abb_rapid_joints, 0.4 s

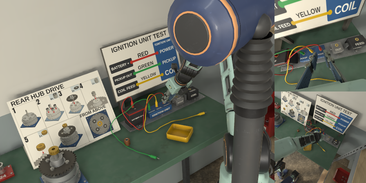R joints 40 42 21 97 20 9 -47, 675 -214 83, 61 0 -79, 1 -100 1, 27. Torso joints 334. Base. Camera -386 524 861, 77 -41 -49, -53 -84 -12
MoveAbsJ [39.5,42.2,20.8,97.4,19.8,8.7,-47.4], vmax, fine, tool0;
g_MoveTo 26.8;
Set_torso [334.3];
Set_base [0.0,0.0,0.0];

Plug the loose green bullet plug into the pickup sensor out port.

MoveAbsJ [17.6,30.6,-3.1,98.8,10.1,34.5,-33.7], vmax, fine, tool0;
Set_base [0.0,-0.1,0.0];
